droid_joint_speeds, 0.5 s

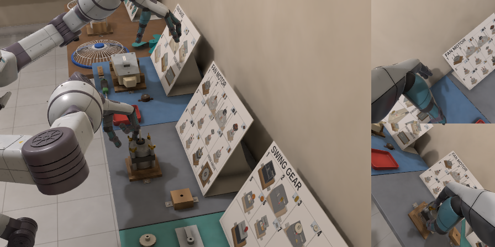R joints 144 34 -99 134 59 -77 72, 591 32 122, 15 -15 -98, 86 51 6, 22, tips 21 30 153, 22 90 155, 9 55 93. L joints 119 66 -47 108 75 -97 34, 709 398 321, 0 0 -100, -100 0 0, 119, tips 22 14 152, 30 -130 154, 6 -130 154. Torso joints 291. Camera 737 -1276 1004, 3 84 -54, 100 -5 -2

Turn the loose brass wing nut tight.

[0.04, -0.01, -0.01, 0.09, 0.01, -0.03, 0.08, 0.83, 0.000, 0.000, 0.000, 0.001, -0.005, -0.001, 0.000, 0.000, 0.000, 0.00, 0.00, 0.00, 0.00, 0.00, 0.00, 0.00, 0.00, 0.000, 0.000, 0.000, 0.000, 0.000, 0.000, 0.000, 0.000, 0.000, -0.003]
